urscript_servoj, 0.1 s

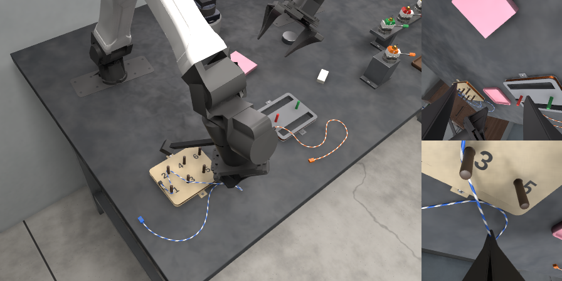R joints 7 25 97 39 75 -42, 477 -231 26, 29 29 -91, -78 62 -5, 0. L joints 41 -10 124 32 66 7, 250 38 110, 13 -64 -75, 69 61 -40, 75. Camera 743 -493 651, -48 37 -80, 53 84 7
servoj([0.1291, 0.4280, 1.6919, 0.6787, 1.3158, -0.7379]) # right
rq_move(255) # right
servoj([0.7150, -0.1791, 2.1603, 0.5542, 1.1588, 0.1308]) # left
rq_move(0) # left

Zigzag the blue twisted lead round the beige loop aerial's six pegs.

servoj([0.1401, 0.4070, 1.7103, 0.6788, 1.3246, -0.7431]) # right
